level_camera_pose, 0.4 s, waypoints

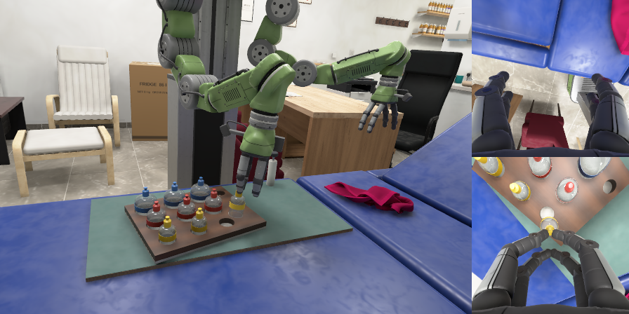R 53 309 642, -10 99 -3, 23 5 97, 2, tips 19 -9 146, 18 10 146, -18 6 146, -18 -5 146. L 545 248 1115, 0 100 0, -84 0 -54, 126, tips 18 74 147, 18 -74 147, -18 -74 147, -18 74 147. Base. Camera 1134, 3 34 94, 100 -7 0
R513577410490599497523505597002t500500500i500500500m500500500r500500500 L636562529500600500416500446126t500500500i500500500m500500500r500500500 B500500500

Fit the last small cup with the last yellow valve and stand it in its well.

R509581409485599497522507597000t500505498i500491496m500492497r500508497
